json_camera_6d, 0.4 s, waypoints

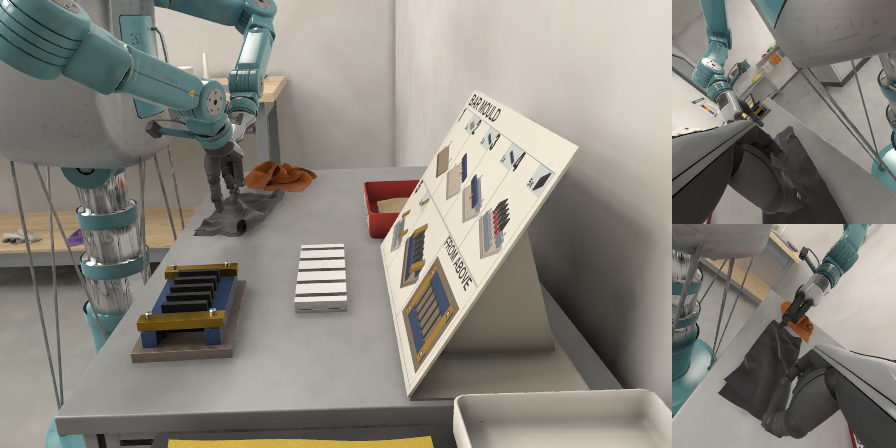R -201 -43 1077, 2 95 30, 27 -29 92, 26, tips 15 18 124, 15 76 126, 7 43 74. L -225 -103 1253, 1 98 21, 10 -21 97, 27, tips 15 -18 125, 15 -76 125, 6 -44 74. Base. Camera 383, -3 -94 -34
{"right": {"position": [-0.201, -0.043, 1.077], "rotation": [-0.962, -0.065, 0.264, 0.271, -0.292, 0.917], "gripper": 0.026, "thumb": [0.015, 0.018, 0.124], "index": [0.015, 0.076, 0.126], "middle": [0.007, 0.043, 0.074]}, "left": {"position": [-0.225, -0.103, 1.253], "rotation": [-0.995, -0.007, 0.099, 0.099, -0.206, 0.974], "gripper": 0.027, "thumb": [0.015, -0.018, 0.125], "index": [0.015, -0.076, 0.125], "middle": [0.006, -0.044, 0.074]}, "base": [0.000, 0.000, 0.000]}

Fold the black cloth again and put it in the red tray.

{"right": {"position": [-0.163, -0.053, 1.141], "rotation": [-0.984, -0.032, 0.175, 0.175, -0.340, 0.924], "gripper": 0.027, "thumb": [0.015, 0.018, 0.124], "index": [0.015, 0.076, 0.126], "middle": [0.007, 0.043, 0.074]}, "left": {"position": [-0.232, -0.071, 1.217], "rotation": [-0.985, -0.020, 0.169, 0.166, -0.336, 0.927], "gripper": 0.028, "thumb": [0.016, -0.018, 0.125], "index": [0.015, -0.076, 0.125], "middle": [0.006, -0.044, 0.073]}, "base": [0.000, 0.000, 0.000]}
